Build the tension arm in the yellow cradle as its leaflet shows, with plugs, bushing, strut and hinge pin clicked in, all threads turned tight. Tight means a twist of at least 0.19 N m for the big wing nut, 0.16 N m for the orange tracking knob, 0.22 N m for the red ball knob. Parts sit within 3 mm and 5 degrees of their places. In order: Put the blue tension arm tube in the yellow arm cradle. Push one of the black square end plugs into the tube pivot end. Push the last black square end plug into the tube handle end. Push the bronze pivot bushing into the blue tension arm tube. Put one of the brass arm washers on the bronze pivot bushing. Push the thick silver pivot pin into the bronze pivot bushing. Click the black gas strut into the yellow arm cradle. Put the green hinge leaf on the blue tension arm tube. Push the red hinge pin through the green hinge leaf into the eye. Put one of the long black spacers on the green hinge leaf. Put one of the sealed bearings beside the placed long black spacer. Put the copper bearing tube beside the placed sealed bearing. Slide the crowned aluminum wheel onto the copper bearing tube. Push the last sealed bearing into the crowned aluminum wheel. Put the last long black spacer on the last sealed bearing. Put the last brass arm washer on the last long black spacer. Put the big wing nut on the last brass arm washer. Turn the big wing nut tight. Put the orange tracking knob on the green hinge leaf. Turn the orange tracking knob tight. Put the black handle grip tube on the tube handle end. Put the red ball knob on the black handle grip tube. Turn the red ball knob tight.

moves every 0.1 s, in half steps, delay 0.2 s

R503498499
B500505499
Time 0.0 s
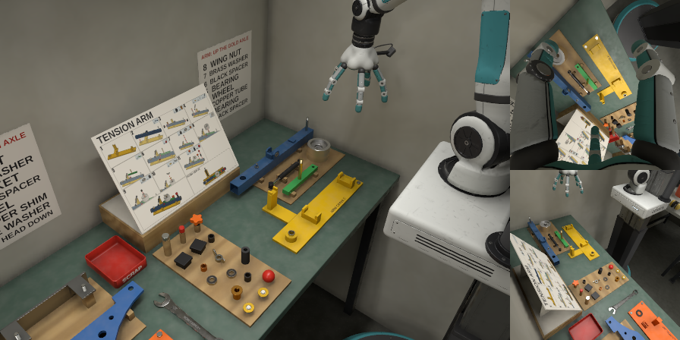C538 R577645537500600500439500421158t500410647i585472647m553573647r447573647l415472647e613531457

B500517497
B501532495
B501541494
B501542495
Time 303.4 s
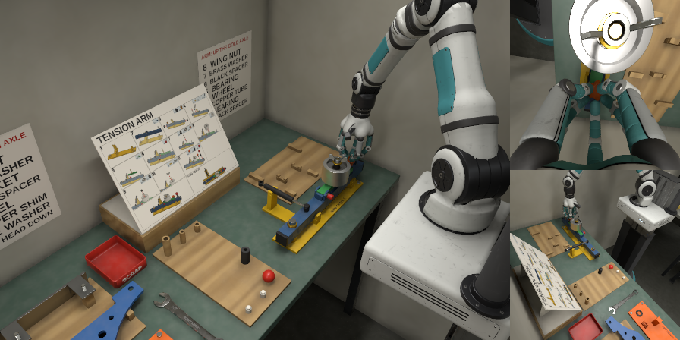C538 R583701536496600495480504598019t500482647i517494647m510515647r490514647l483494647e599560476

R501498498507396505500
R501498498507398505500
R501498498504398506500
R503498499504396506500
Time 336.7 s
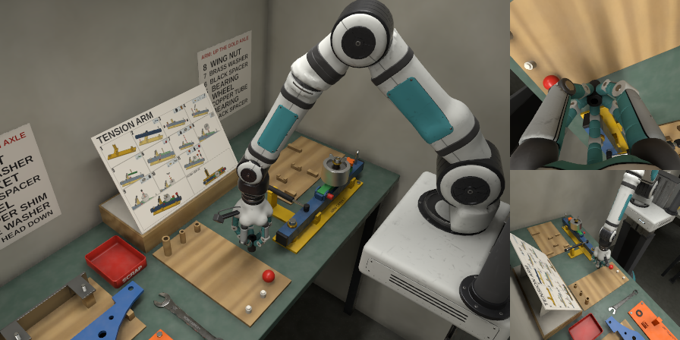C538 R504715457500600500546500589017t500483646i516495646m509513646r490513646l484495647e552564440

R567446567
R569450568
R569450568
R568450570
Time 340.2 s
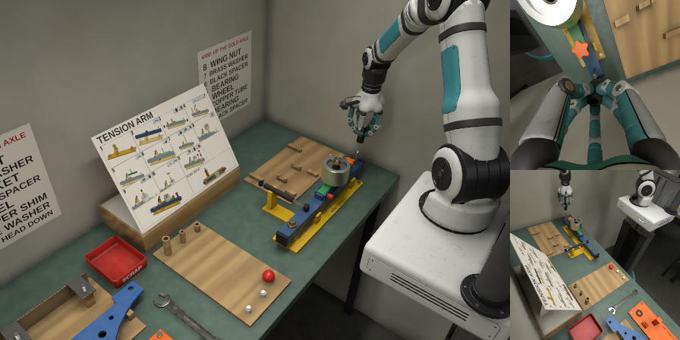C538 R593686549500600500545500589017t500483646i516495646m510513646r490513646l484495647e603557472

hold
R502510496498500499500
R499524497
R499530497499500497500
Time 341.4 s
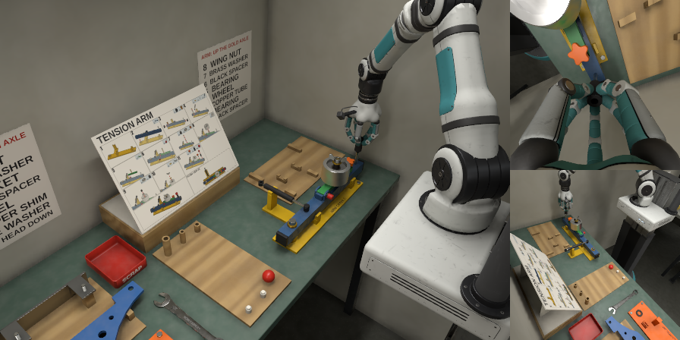C538 R592694549501600499546500589017t500483646i516495646m510513646r490513646l484495647e602561477

hold
R503496499
R503486497
R501478498
R502474496
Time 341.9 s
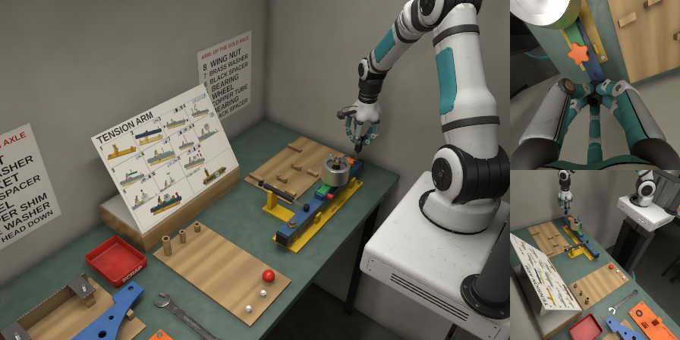C538 R592694549501600499546500589017t500483646i516495646m510513646r490513646l484495647e602561477

R502474496
R501474498
R501478498
R501480498
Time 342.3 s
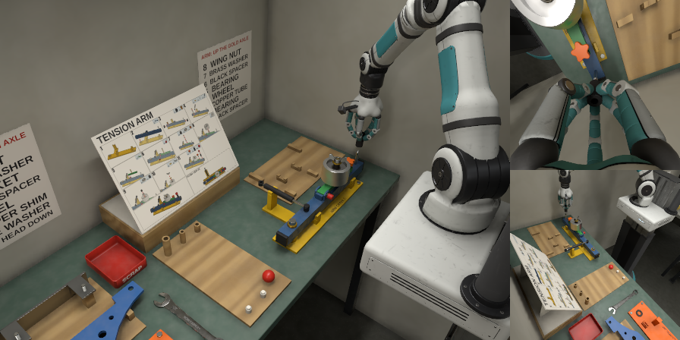C538 R592689549501600499546500589017t500483646i516495646m510513646r490513646l484495647e602558474

hold
hold
hold
hold
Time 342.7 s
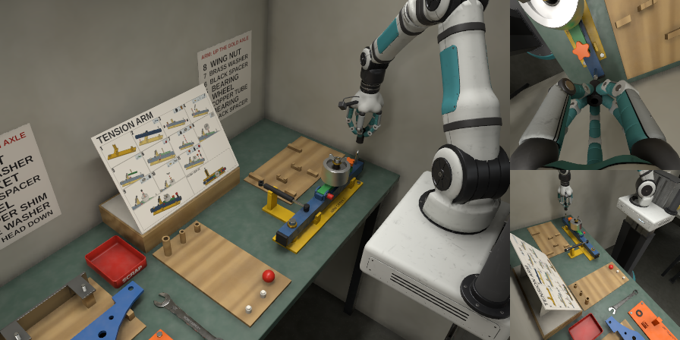C538 R592686549501600499546500589017t500483646i516495646m510513646r490513646l484495647e602557472

hold
Ri478505486r512482486l523508484
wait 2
R503510499
R503522499
R502528501
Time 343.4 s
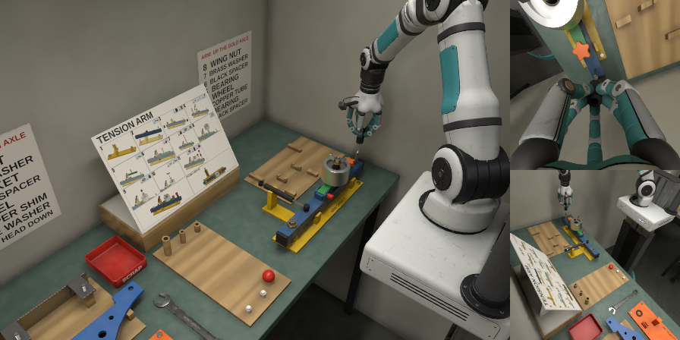C538 R592686549501600499546500589017t500483646i516495646m510513646r490513646l484495646e602557473

R502528501
R501522498
R501514498
R502510496
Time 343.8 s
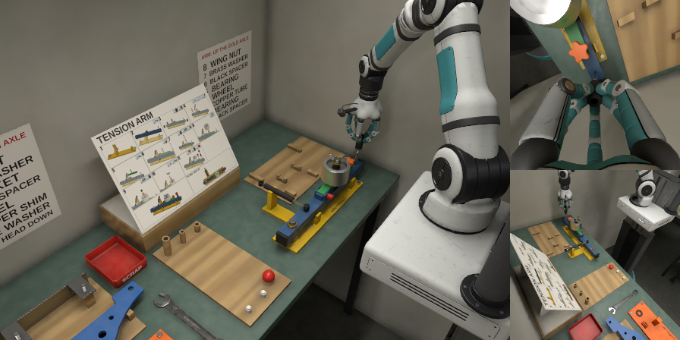C538 R592693549501600499546500589017t500483646i516495646m510513646r490513646l484495646e602560476

R502508496
hold
R501500498
hold
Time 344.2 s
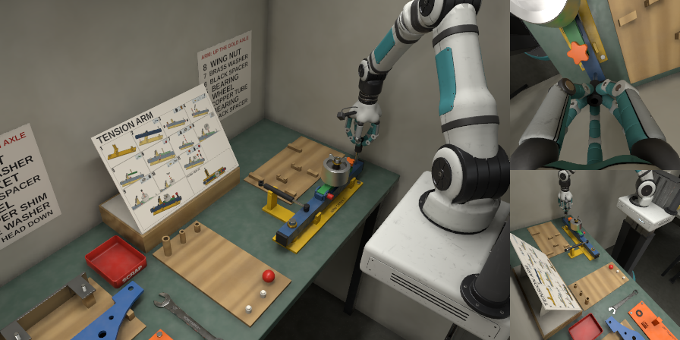C538 R592695549501600499546500589017t500483646i516495646m510513646r490513646l484495646e602561477

hold
R501510498
R501524498
R501532498
R501536498
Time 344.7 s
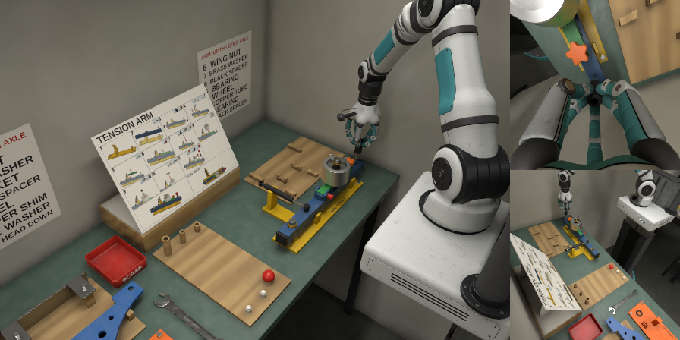C538 R592697549501600499546500589017t500483646i516495646m510513646r490513646l484495646e602562478

R501538498
R502534496
R502524496
R502516496
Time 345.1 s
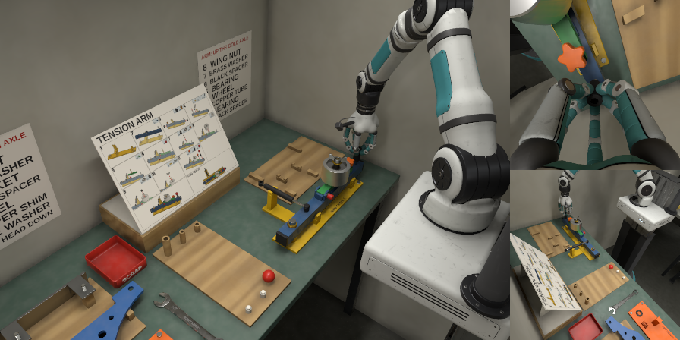C538 R592706549501600499546500589017t500483646i516495646m510513646r490513646l484495646e601566482

hold
hold
hold
Rt500508496i489503494m494492495r506491494l512504493
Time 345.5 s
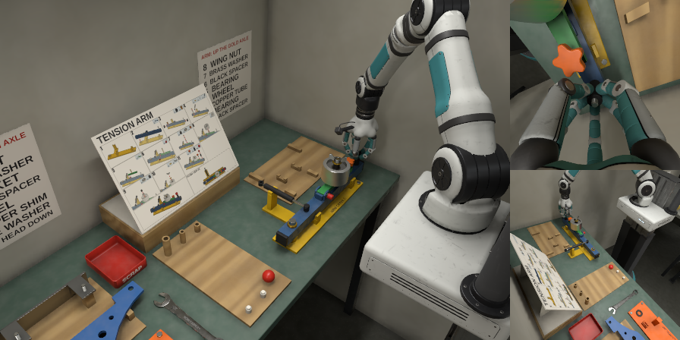C538 R592709549501600499546500589019t500482646i517494647m510513647r490514646l483495647e601568484

Rt500499500i499500500m500499500r500499500l501500500
Ri501500500m500501500r500501500l499500500
hold
Rt500500499i500500499m500500499r500500499l500500499
Rt500499499i500499499m501500499r499500499l499500499
Rt500495499i504498499m503504499r497504499l495498499
Rt500491501i510496500m506509500r494509500l491497500
Ri509497500m505508500r495507500
Rt500496501i505499501m503505501
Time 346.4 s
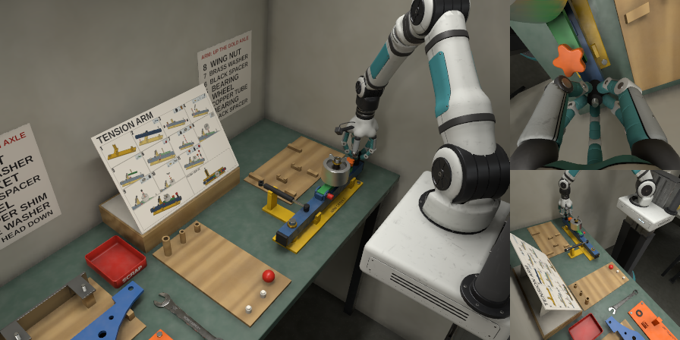C538 R592709549501600499546500589026t500478645i520493646m513516646r488517646l480494646e601568484

R501494498i502500500
R501478498t500496500i504499500m503504500r497504500l496498500
R498460495t500492500i507498500m504506500r495507501l493497500
R492440484t500492500i508498500m505507500r495507501l492497500
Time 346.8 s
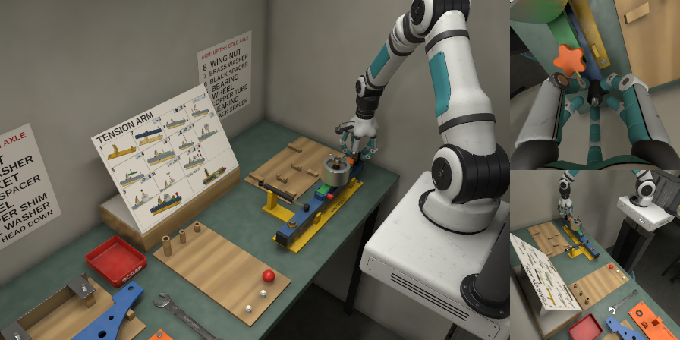C538 R592708549501600499546500589040t500472646i527491646m517523647r484523646l473492647e601568484

R480428470
R467426449i503499500
R458430435
R454434429
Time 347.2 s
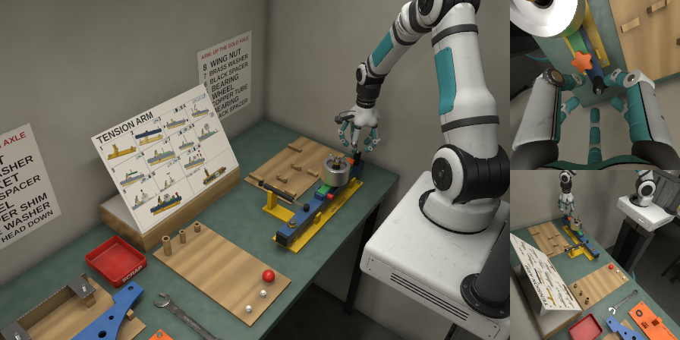C538 R589695545501600500546500589057t500464646i535489646m522530647r479529647l465489647e601560476

R452440428497502501500
R450454423
R446470417
R442486415
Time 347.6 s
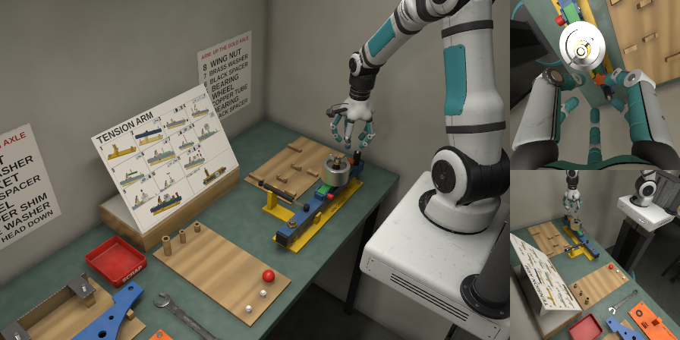C538 R579681529501600499546500589058t500463646i535489646m522530647r478530647l465488647e599550460

R443500413500502500500
R443516413
R444526416499500502500
R445534418
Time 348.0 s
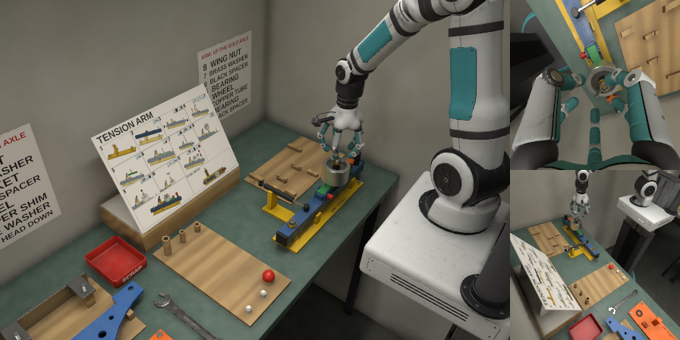C538 R566679510502600500547499588058t500463646i535489646m522530647r478530647l465488647e597544447

R447540419
R447542419
R446542421499502502500
R448542422
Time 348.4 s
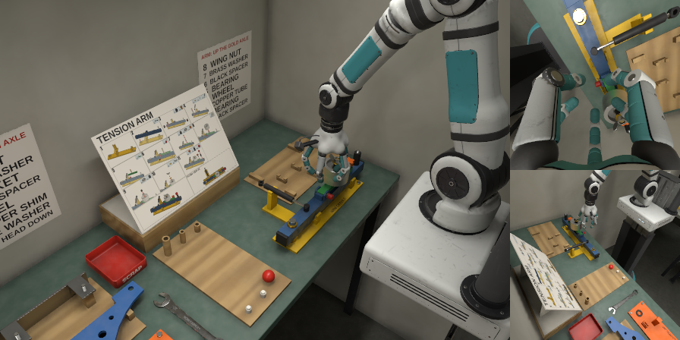C538 R553688492502600500547499588058t500463646i535489646m522530647r478530647l465488647e591544444

R449542420
R447542419
R446542421
R446542421498500504500
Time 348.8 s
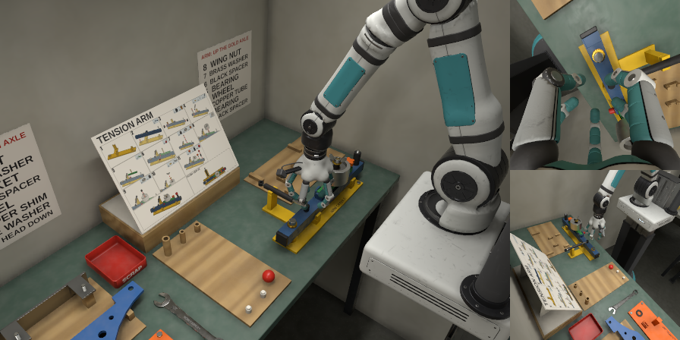C538 R541697474502600500548499588058t500463646i535489646m522530647r478530647l465488647e582546442

R447542419
R447540419499502502500
R448540422
R450540427
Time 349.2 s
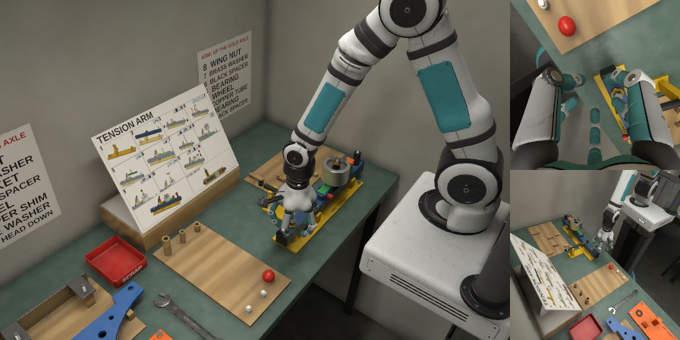C538 R529707456501600500548499588058t500463646i535489646m522530647r478530647l465488647e569551439

R453538430
R461530442498500504500
R471524455
R482518471
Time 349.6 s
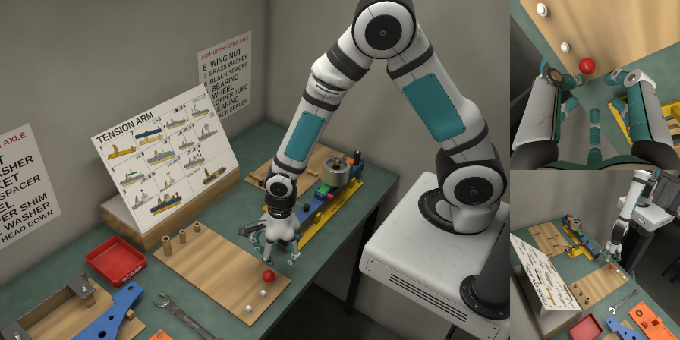C538 R518715440501600500549499587058t500463646i535489646m522530647r478530647l465488647e556558432

R490510483
R497504492
hold
hold
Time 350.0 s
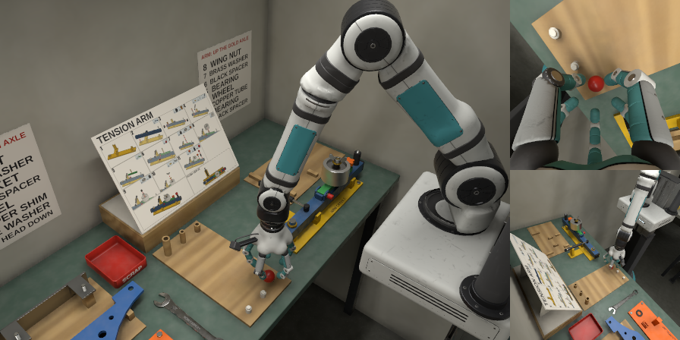C538 R514719434500600500549500587058t500463646i535489646m522530647r478530647l465488647e551561428

hold
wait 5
R504498502
R503498503
hold
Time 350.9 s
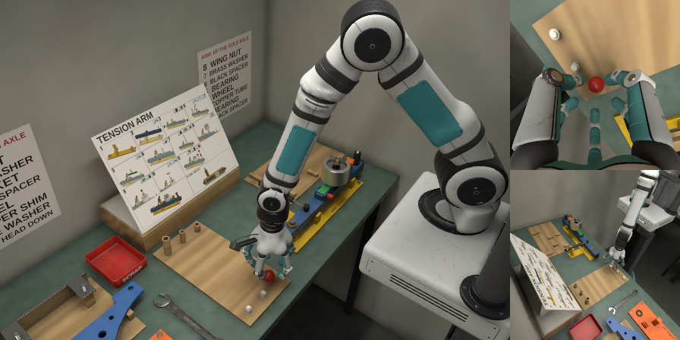C538 R514719434500600500549500587058t500463646i535489646m522530647r478530647l465488647e551562428

hold
R504502500r501499500
R504514502t500503500i497501500m498497500r503496500l504501500
R503526503t500505500i496501500m497496500l505502500
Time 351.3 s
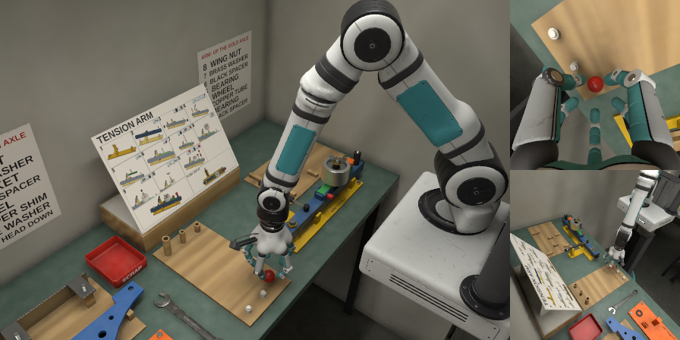C538 R514719435500600500549500587058t500463646i535489646m522530647r478530647l465488647e551562429

R501536503500502500500i496501500m497496500r503495500l505502500
R501538503t500505500i496501500m497496500r503495500l505502500
R502530501502500501500t500505500i496501500m497496500r503495500l505502500
R503520499t500505500i496501500m497496500r504495500l505502500
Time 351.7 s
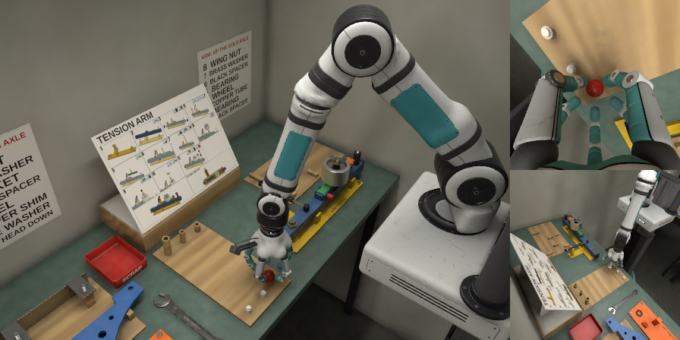C538 R514725435500600500549500587050t500467646i532490646m520527647r481526647l469490647e547566430

Rt500505500i496502500m497496500r504495500l505502500
R502500501t500505500i496502500m497496500r504495500l505501500
Rt500505500i495502500m497496500r504495500l505501500
Rt500502500i495501500m497496500r502497499l505501500
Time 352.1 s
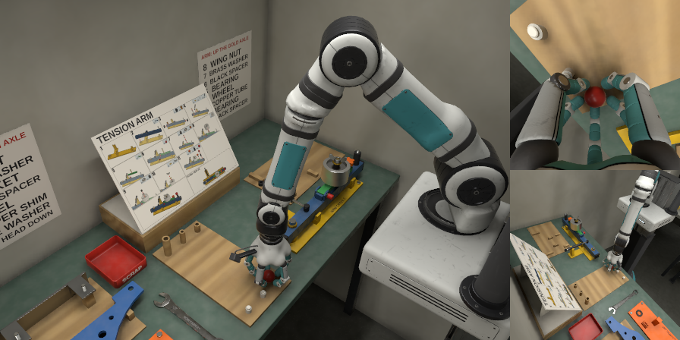C538 R514730435500600501549499587037t500474646i528491647m516523647r485520647l474492647e543570430

Rt500499500i495501500m497496500r501499499l505502500
Rt500502499i498500499m499499499r502497498l502501499
Rt500510495i488504494m493490494r509487493l512504493
Rt500518491i478507487m487482487r515479486l523507486
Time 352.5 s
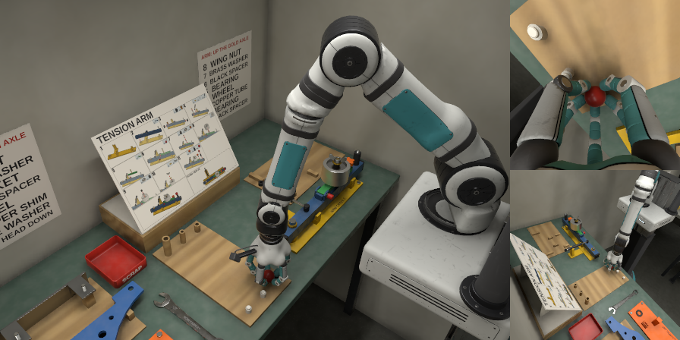C538 R514730435500600501549500587031t500475647i524492647m514519647r487518648l478493648e543570430

Rt500522487i471509481m483476481r519474479l529509480
Rt500521488i472509482m483477482r518474480l528509481
hold
Rl527509482
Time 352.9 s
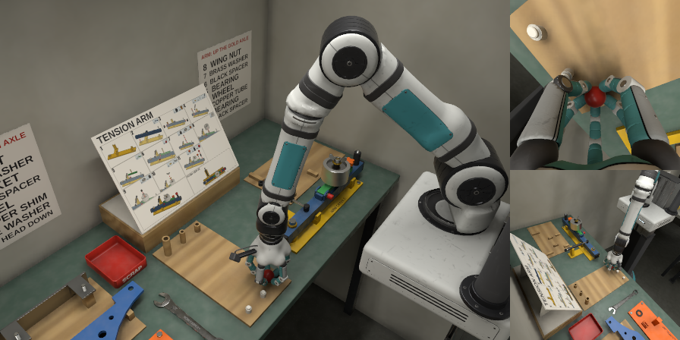C538 R514730435500600501549500587027t500477646i522493646m513517646r489517647l480493646e543570430

R504496502r517475481
R505482504500498500500
R510468508500492500500
R521456526500476500500
R536450548500460500500
R545444562500448500500
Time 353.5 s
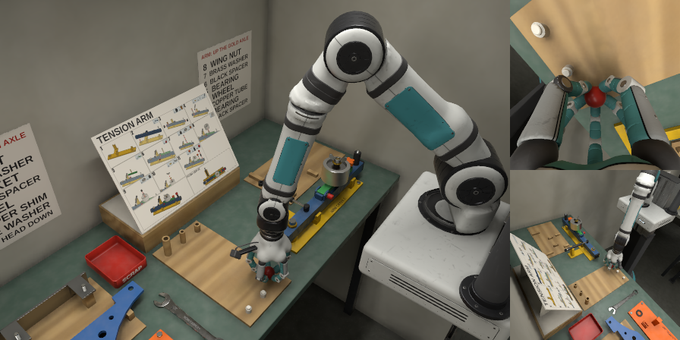C538 R514726436500600501547500588027t500478646i522493646m513517646r489517647l480493646e546567430

R549442568500442500500
R550444571501438498500
R552448572501436498500m483478483r516474481l527510482
R553452574501436498500
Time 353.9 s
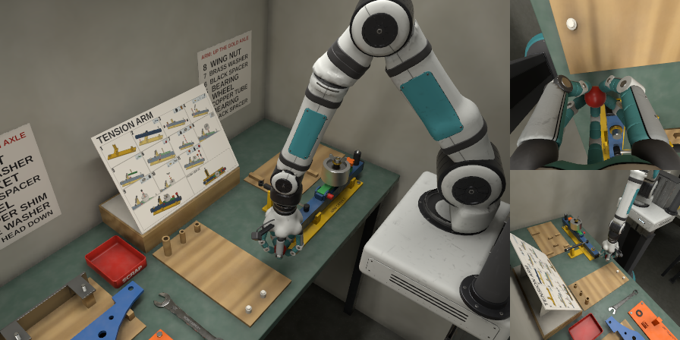C538 R523715449499600500511500599027t500478646i522493646m513517646r489517647l480493646e559557437

R553454576501434498500
R554456577501432498500
R556458578501432498500
R556460578501432498500
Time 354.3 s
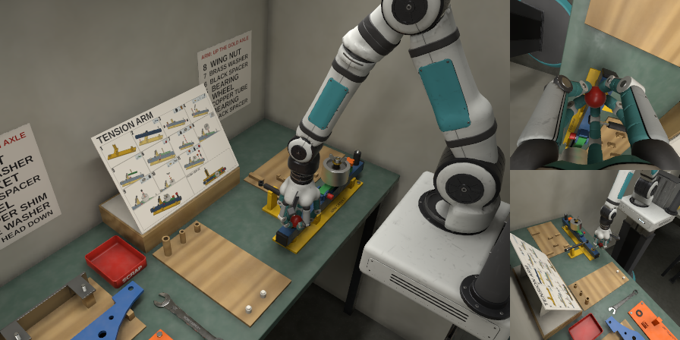C538 R534704465500600500463500593027t500478646i522493646m513517646r488517647l480493646e573550442

R556460578503432499500
R555458580503434499500
R555458580501434498500
R554458577501432498500i472507483
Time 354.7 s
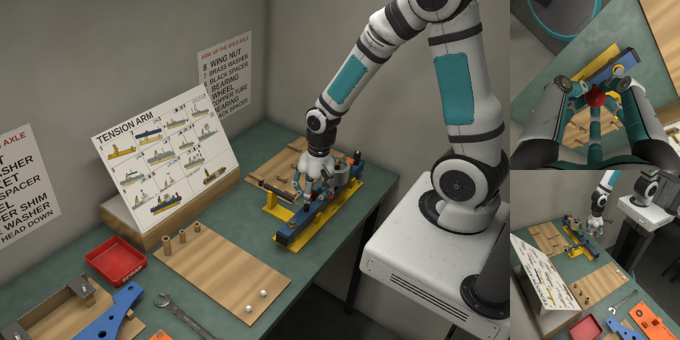C538 R546695482500600500422500562027t500478646i522493646m513517646r488517647l480493646e585546444

R554458579503432499500
R556458578501432498500
R555458580501432498500
R554460579503432499500
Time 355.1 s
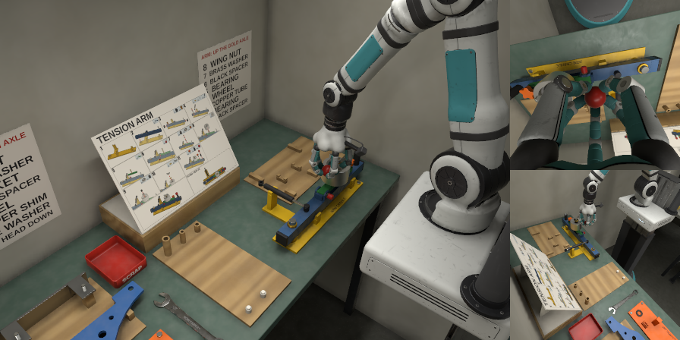C538 R558686499499600500401499516027t500478646i522493646m513517646r488517647l480493646e593544445

R554468579503432499500
R555494580501432498500
R555522580501432498500
R554536577501432498500
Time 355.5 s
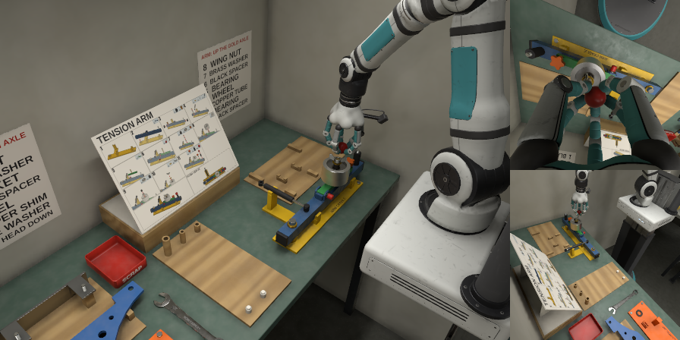C538 R570678516499600500407499464027t500478646i522493646m513517646r488517647l480493646e598544448

R554538577501432498500
R552538572503436499500
R546536565502442501500
R538528553502450501500
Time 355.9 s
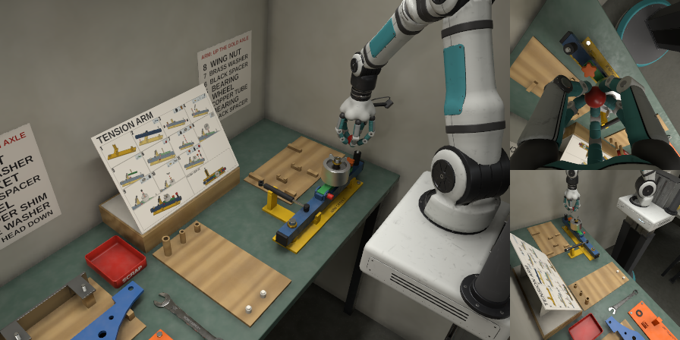C538 R582684534500600499437499422027t500478646i522493646m513517646r488517647l480493646e599551463

R532522542503460499500
R523514527503474499500i472507482m484478483r515474481
R513508516500484500500
R506502507500492500500
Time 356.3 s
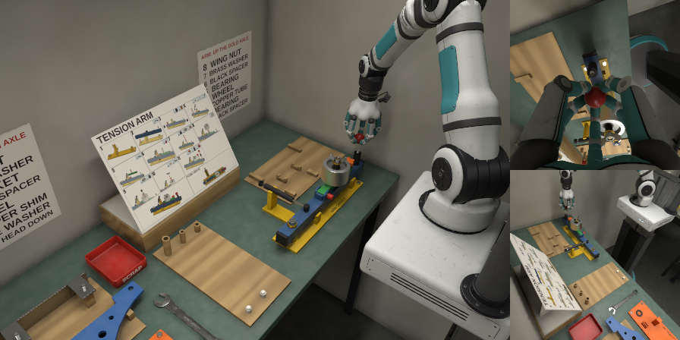C538 R591691547500600500471500404027t500478646i522493646m513517646r488517647l480493646e602558474

hold
R501498498503500499500
hold
hold
